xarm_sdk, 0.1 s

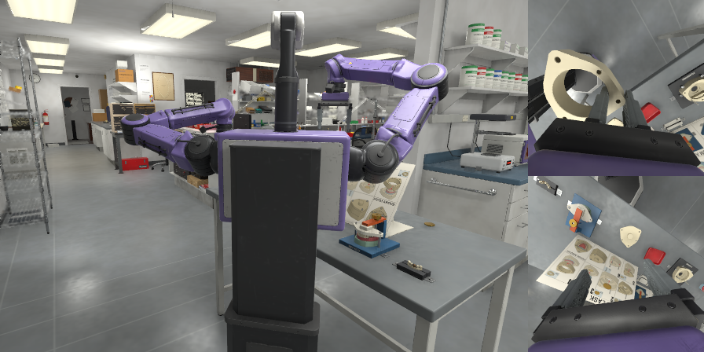R 408 -136 407, 0 0 -100, 7 100 0, 94. L 390 290 252, 0 0 -100, 100 -8 0, 28. Base. Camera -788 -106 471, 96 19 -22, 20 -98 1
right.set_servo_cartesian([407.7, -135.9, 406.5, -179.9, 0.0, 175.9])
right.set_gripper_position(850)
left.set_servo_cartesian([390.4, 290.4, 252.3, 179.9, 0.2, 85.2])
left.set_gripper_position(250)
base.move(0.0, 0.0, 0.0)

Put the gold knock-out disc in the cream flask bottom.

right.set_servo_cartesian([422.8, -190.4, 406.4, -179.9, 0.0, 155.4])
right.set_gripper_position(543)
left.set_servo_cartesian([390.3, 289.7, 253.1, 180.1, 0.1, 85.2])
left.set_gripper_position(0)
base.move(0.2, 0.0, 0.0)
